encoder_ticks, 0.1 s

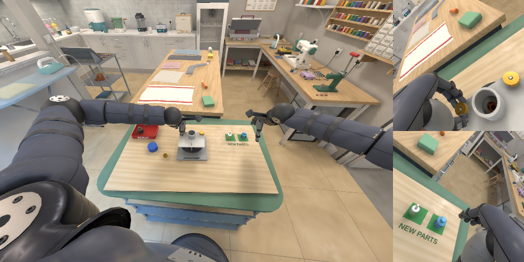R joints 91 24 -104 79 -116 51 -126, 671 -72 167, 0 -1 -100, 97 24 0, 96, tips 15 -12 123, 21 106 124, 4 106 125, -13 107 122, -28 104 102. L joints 85 58 -103 111 43 -70 90, 550 286 132, 0 -1 -100, -92 -39 1, 15, tips 15 -32 123, 24 -63 125, 6 -62 125, -9 -40 58, -21 -40 53. Torso joints 793. Base. Head 22 46. Camera 125 30 646, 65 26 -72, 38 -93 0
3084,2323,859,2943,723,2624,612,96,15,-12,123,21,106,124,4,106,125,-13,107,122,-28,104,102,3016,2706,873,3314,2534,1248,3070,15,15,-32,123,24,-63,125,6,-62,125,-9,-40,58,-21,-40,53,793,0,0,2048,2299,2569

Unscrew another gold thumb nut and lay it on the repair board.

3082,2322,858,2941,721,2622,613,96,15,-12,123,21,106,124,4,106,125,-13,107,122,-28,104,102,2991,2611,908,3255,2575,1029,3326,0,18,-53,115,22,-50,121,5,-52,120,-9,-41,58,-21,-41,52,795,0,0,2048,2299,2569
